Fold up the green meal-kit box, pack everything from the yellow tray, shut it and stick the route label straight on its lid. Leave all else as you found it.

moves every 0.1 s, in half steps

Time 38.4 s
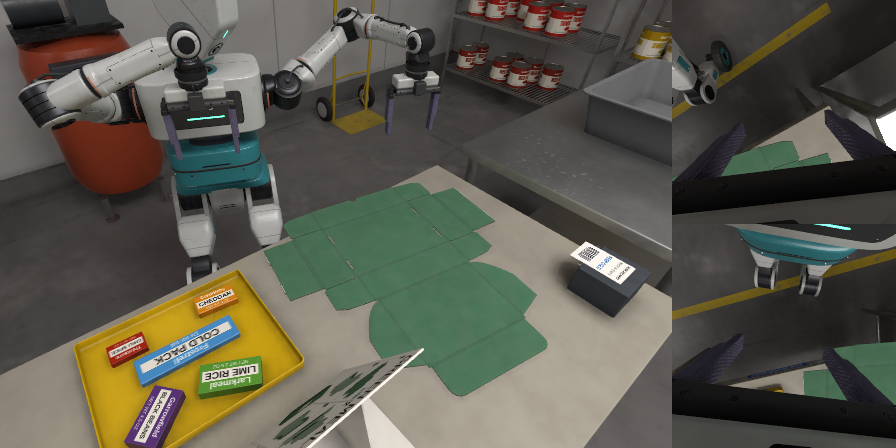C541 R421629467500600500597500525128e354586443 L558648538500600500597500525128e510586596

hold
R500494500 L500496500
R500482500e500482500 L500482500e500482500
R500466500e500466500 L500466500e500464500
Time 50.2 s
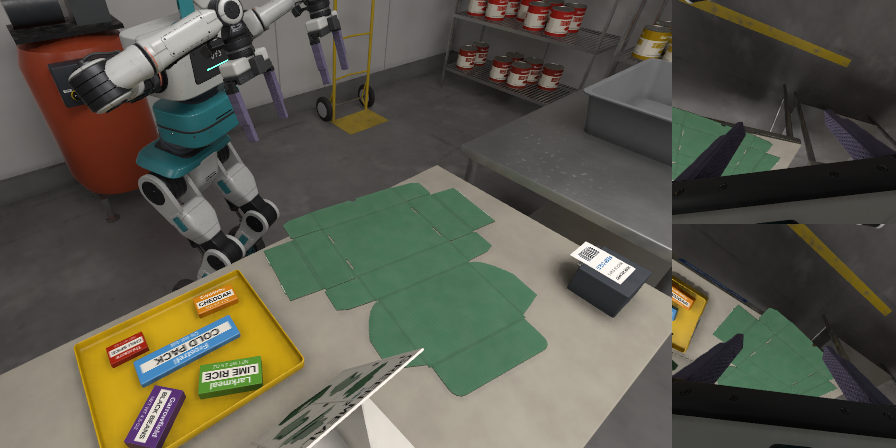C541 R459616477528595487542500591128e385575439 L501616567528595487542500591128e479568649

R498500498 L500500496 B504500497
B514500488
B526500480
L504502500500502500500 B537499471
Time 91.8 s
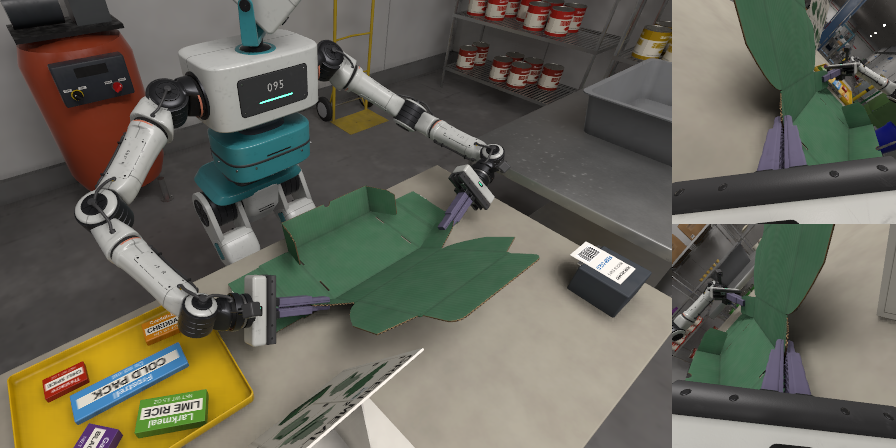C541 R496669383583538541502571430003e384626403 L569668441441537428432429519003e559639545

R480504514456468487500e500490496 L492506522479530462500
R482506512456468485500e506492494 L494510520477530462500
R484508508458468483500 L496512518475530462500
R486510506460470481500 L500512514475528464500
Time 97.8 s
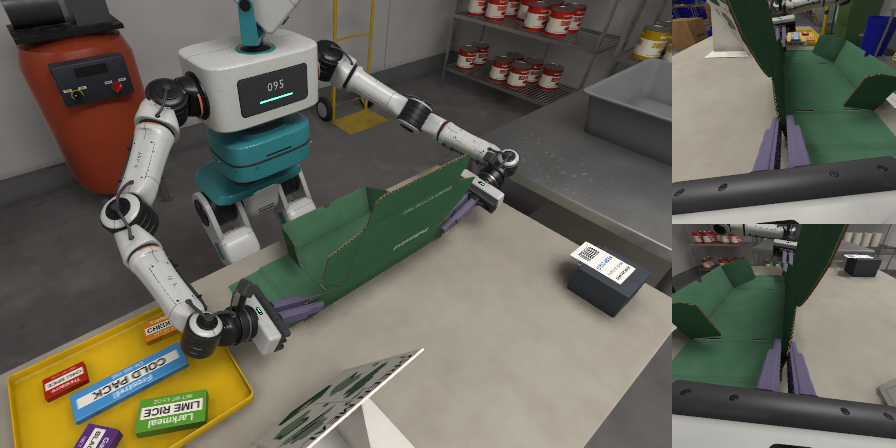C541 R491671385570541558559512420010e397628402 L569671446428541444435488575010e560632530

R500502502488498516500 L498500498514502484500
R502500504477494532500 L498502498527506468500
R504498502471494539500 L498500500531506463500
R502500500471494537500 L500500500529504465500
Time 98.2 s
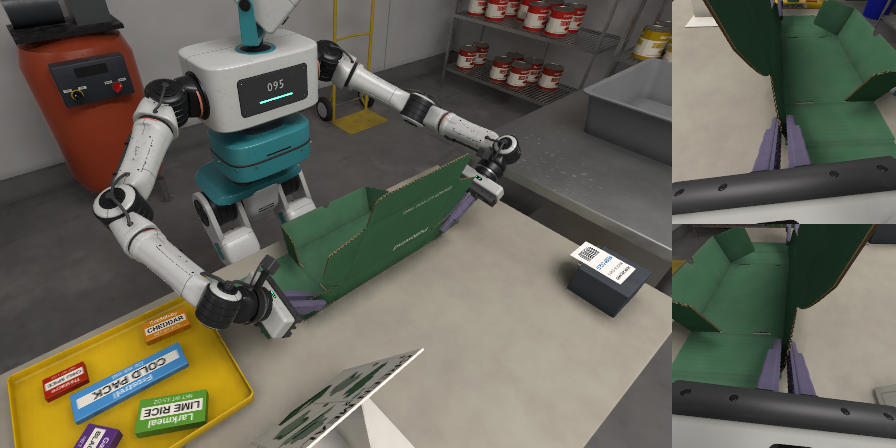C541 R492671386555566551559512420010e397621400 L568671446438566457435488575010e562628533

R500498498482496522500 L502498500518504480500
R498500498494500508500 L502498500506502494500
R498502500
hold
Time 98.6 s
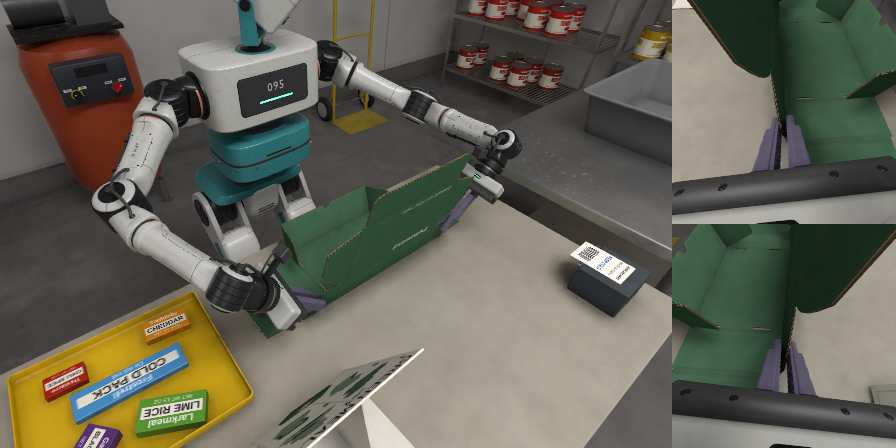C541 R491671385550572548559512420010e398617399 L568671446442572462435488575010e563626532

hold
hold
L498500500
hold
L498500500
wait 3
R500500500500500500490 L500500500500500500490
hold
hold
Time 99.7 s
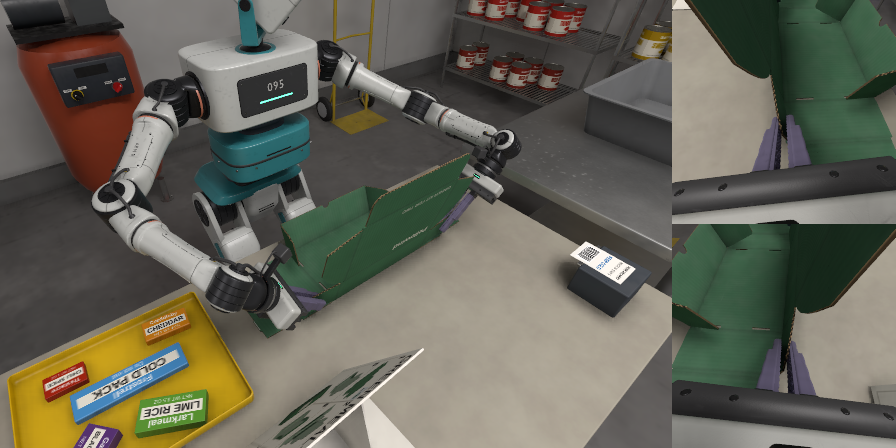C541 R491671385550572548559512420010e398617399 L568671446442572462435488575010e563626532

hold
hold
hold
R500500500500502500500 L498500502500494500500
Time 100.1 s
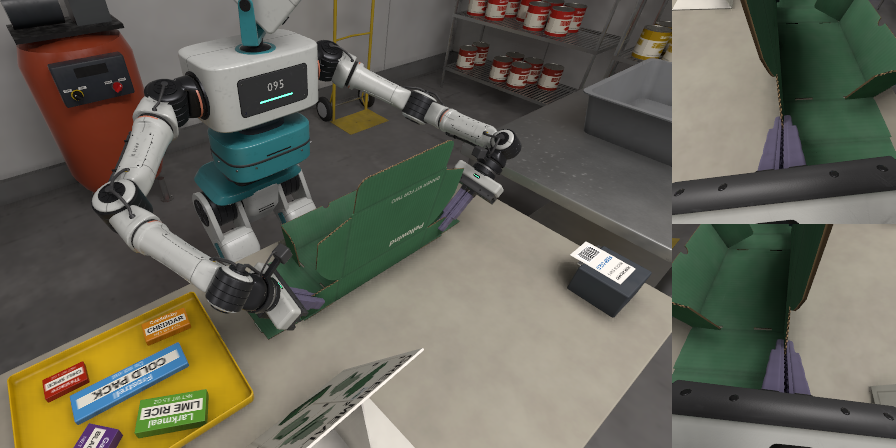C541 R491671385550572548558512420002e398617399 L568671446442572461435488575002e563626532

R500500502500506500500e484492498 L494500506502480498500e501524548
R498500506498514500500 L488500512504466496500
R496500510498522502500 L482500516504452496500
R494498512498524502500 L478500518506444496500
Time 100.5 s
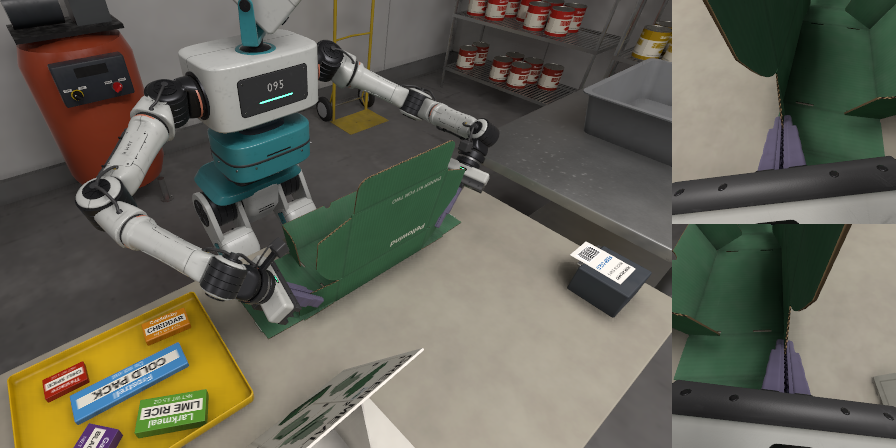C541 R491671387556573540547512413002e391616399 L565670449459575447415490551002e563631549

R494498512498524502500 L474500516506442496500
R494500510498526504500 L472500511506440496500
R494500512498528504500 L470502507506438496500
R494500512498526504500 L470502505506440496500
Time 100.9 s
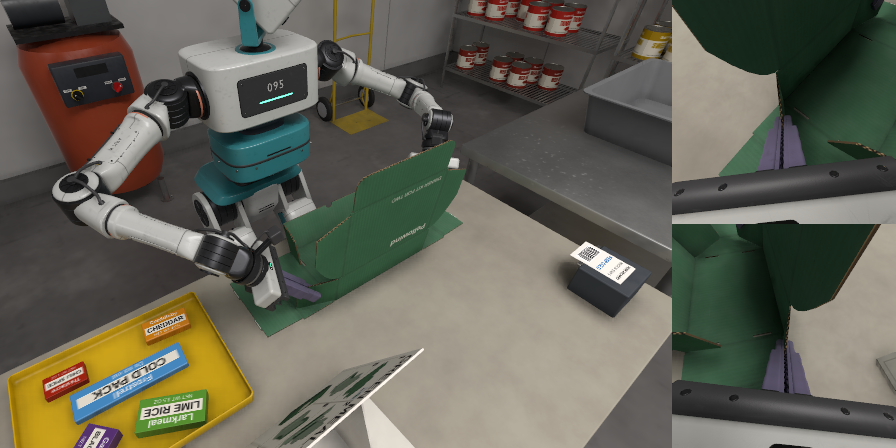C541 R489671390562574526528511405002e380614401 L558670451491577437400493506002e562630567

R496500510500526504500 L470504501508442498500
R496500510500526504500 L472504497508440498500
R496498510498526504500 L474504494506438496500
R498500510498526504500 L476506490506438496500
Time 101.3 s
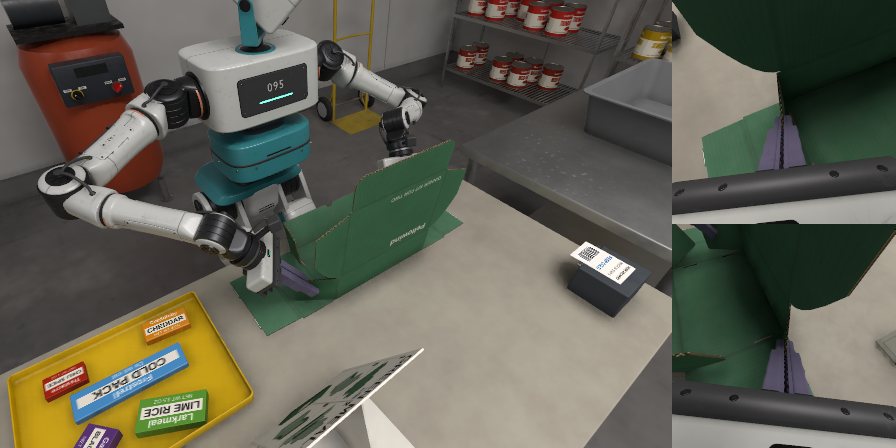C541 R489670393564576512508509401002e374611402 L551669450523579443409498460002e561635559

R498498510500526504500 L480506486508438498500
R498500510500526504500 L482506484508436498500e472522373
R500500510498526504500 L484508482506436496500e476492372
R500500510498526504500 L488508480506436496500e476470374
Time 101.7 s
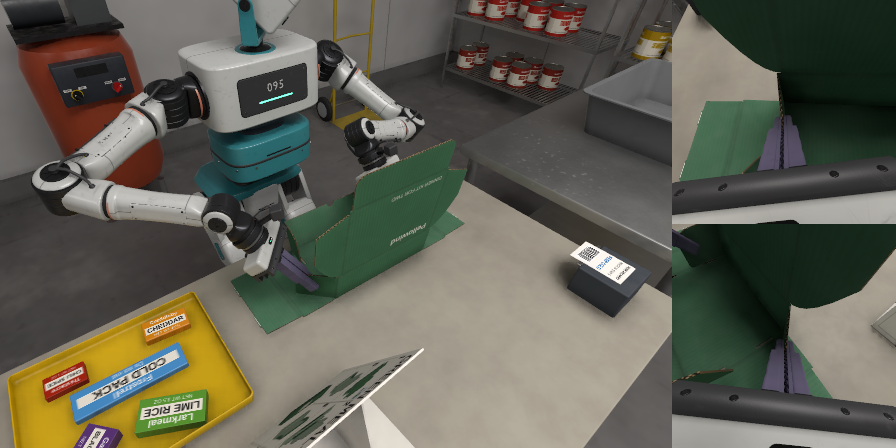C541 R489670395564577500490508401002e372610403 L546669446547579460433502426002e555640531

R500500508500524504500 L490508478508436498500e472456377
R502500506500522504500 L494508476508436498500e476420384
R502502506500522504500 L498510478506436496500e474398392
R502502508500522504500 L502508482506440496500e464412409
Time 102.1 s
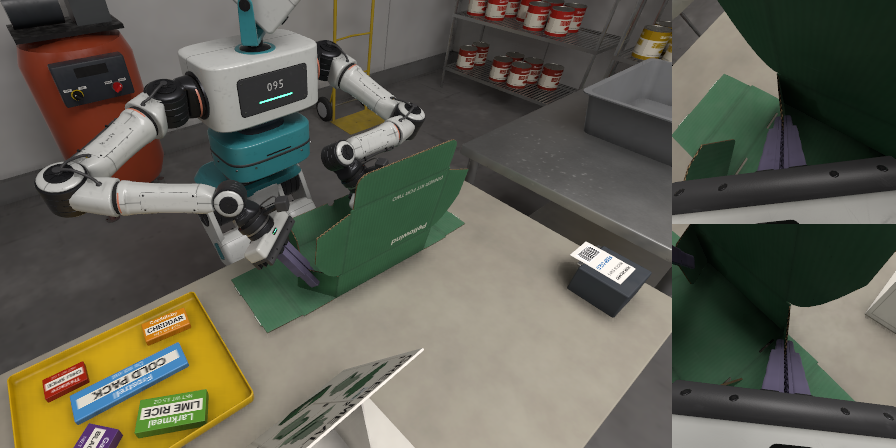C541 R490669398562578488473507404002e373610402 L543669439562578489474507404002e549624505

R500502506500522504500 L506508486506448496500e457440431
R500502502500520504500 L508508488504460498500e461464451
R500502502500518504500 L508506496502472498500e473482471
R500500500500516504500 L508506500502482500500e484492486
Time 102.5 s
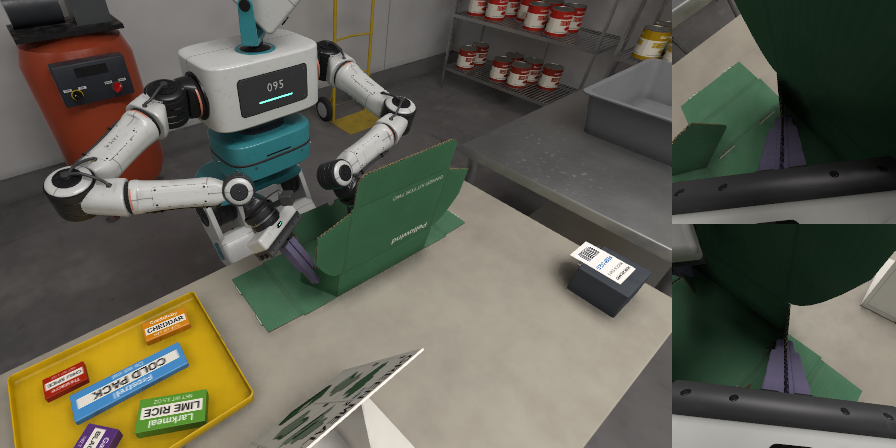C541 R491670400559578479459506409002e377611401 L543670435564576510504509401002e540614493

R498500500500514504500 L508506504502490500500
R498502500500516504500 L508504508500500500500
R500502502500522504500 L510504514500516502500e532486523
R504502506498532506500 L510504522500532504500e553462539
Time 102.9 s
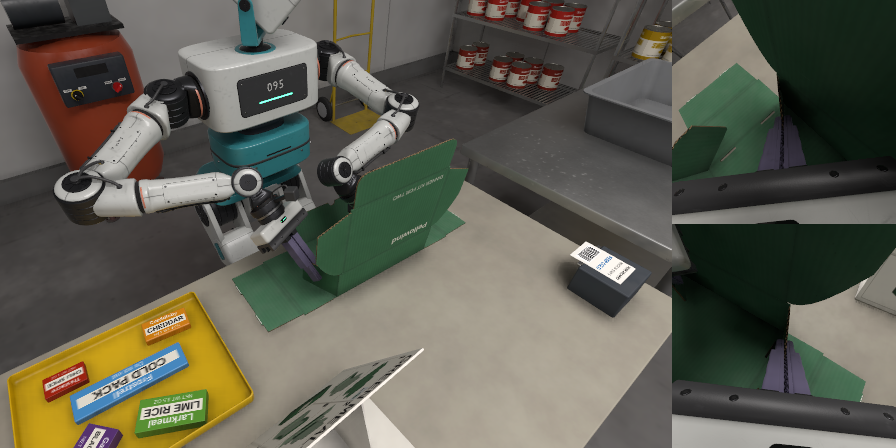C541 R491669401554579471447505415002e381613400 L543670437564577503495508400002e542613494

R510502512498546508500 L511502528498546506500e569444559
R516502516498558510500 L515502532498556506500e575438577
R520502516498562510500 L517504534498558506500e574452593
R522504516498564508500e646514515 L519504532498560506500
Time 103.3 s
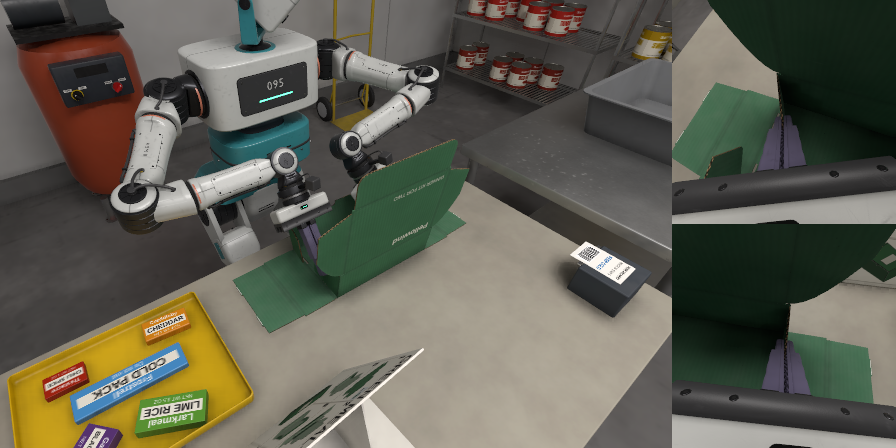C541 R495670405533579448416500445002e405618399 L545669443556578473452504412002e558601510

R524502516498564510500e644482521 L521504528498560508500
R528502515500562510500e637460533 L524504526498560508500
R530502509498560510500e623452542 L524506522498562508500
R530504507498560508500e613452552 L524506518498560508500e525504638
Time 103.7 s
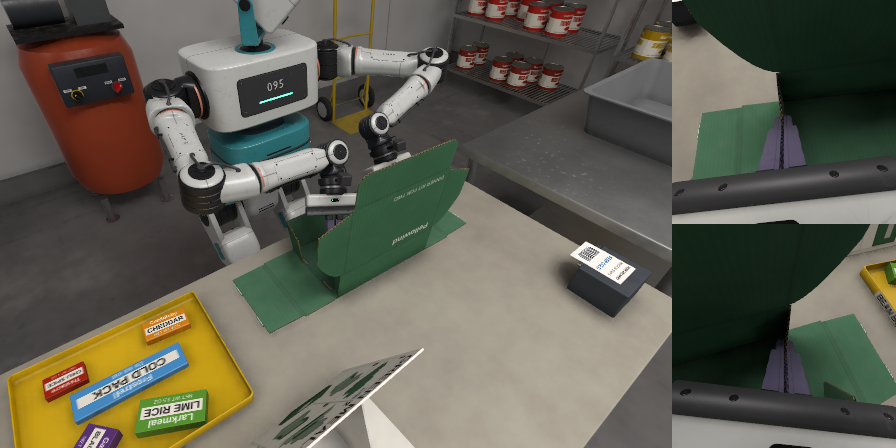C541 R501670407504578438401494486002e436611407 L549669448537579452421500439002e569598538

R530504505498558508500e599456558 L524508514498558508500e512506620
R528504503498550506500e581462558 L520508510498550508500e502496592
R522504502500536504500e559472549 L512508506500534506500
R518504500502522504500e535480535 L506506500502520504500
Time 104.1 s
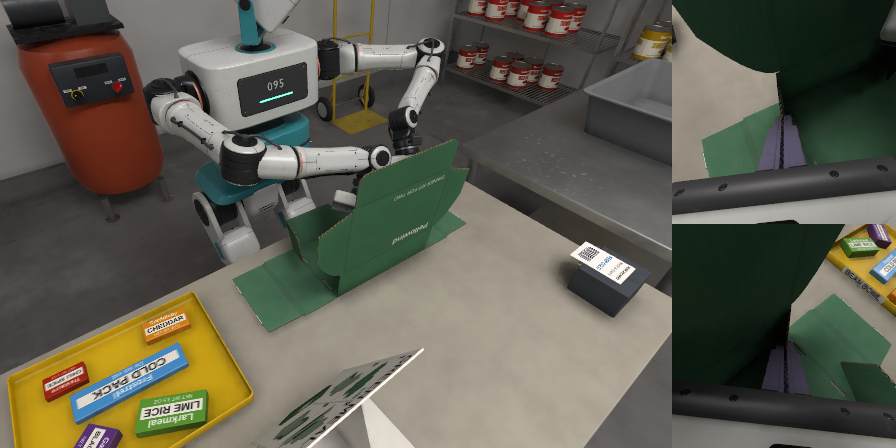C541 R506670406474576441405490529002e454603419 L554669451514579440404496471002e570597559

R512504500506506504500e520484518 L502506498506510506500
R506502502508490504500e500480498 L498504496508504506500
R498500504512472502500 L494504494510498506500
R488500504514454500500e449450455 L492504494510494506500
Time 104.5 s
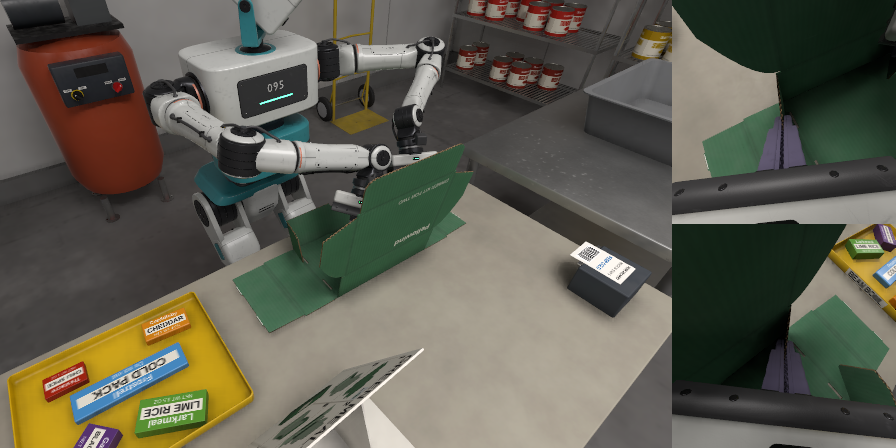C541 R505669406478579442403487518002e454599419 L555668450513582444405494470002e570596558

R480498502516440498500e425440443 L492504494510490506500
R474496500520434496500 L490502492510488506500
R472498495522432496500 L490502492512484506500
R472498491522432496500e371500440 L492504492512484506500
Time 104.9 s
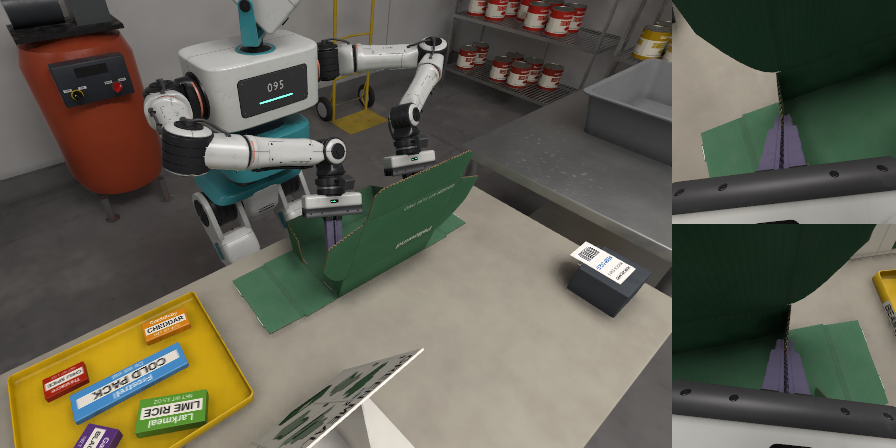C541 R499668405510585449406492467002e434589405 L553667449516586452409494459002e570594551

R472498489522434494500e363506451 L494504492510488506500
R474498486520438492500 L496506494508494504500
R476500484516442492500
R482502486510454492534 L498508500500500502534
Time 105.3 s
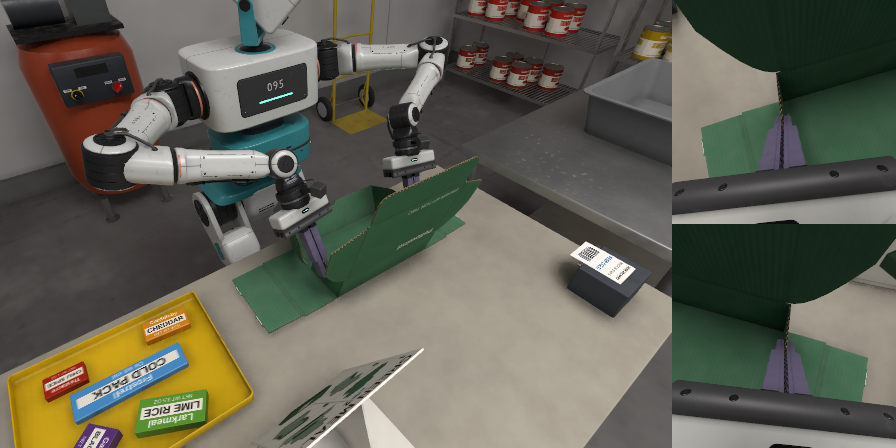C541 R494667401537588471431505427002e403591397 L553667448517588456411495455002e569592546

R490502492506476496500
hold
hold
hold
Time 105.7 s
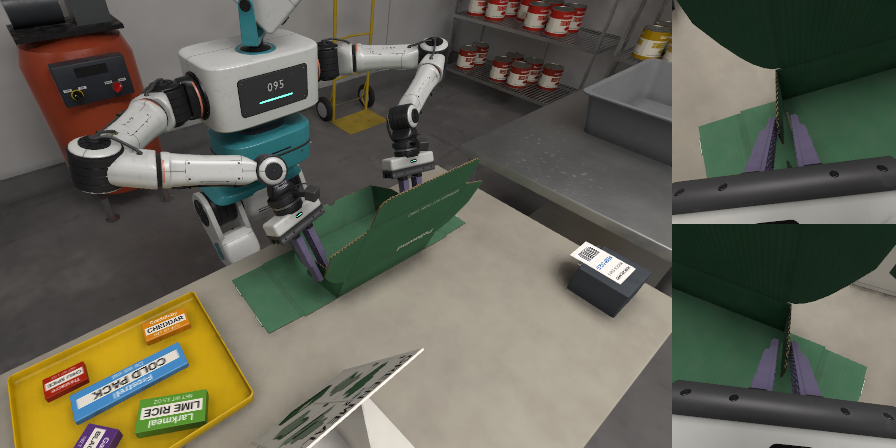C541 R493668401540588474436506423029e396593397 L552668448516588456411494455033e570593546

hold
hold
L502500498
R500488500 L502486498
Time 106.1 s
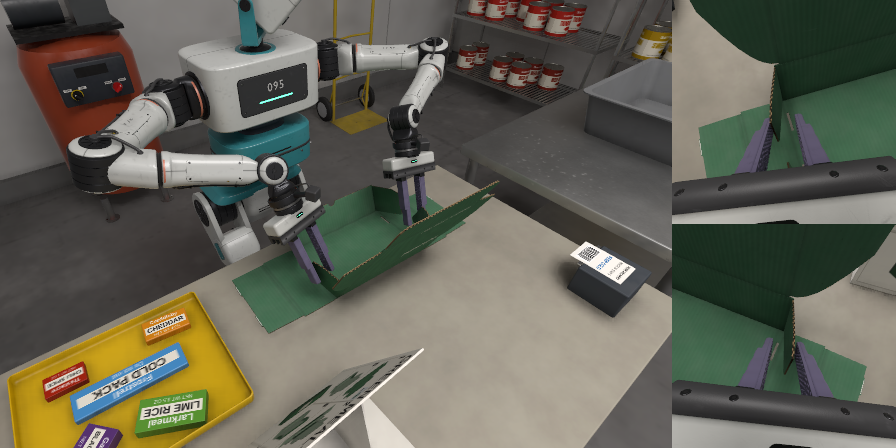C541 R493667401539588474436506424036e396592397 L553668448516588456411494455036e570593546

R500454500 L500452500
R494426500502502502509 L502426506502498502509
R480424496504504504500e482460508 L508424518504494502500
R460444489506510508535 L519444536508490504535
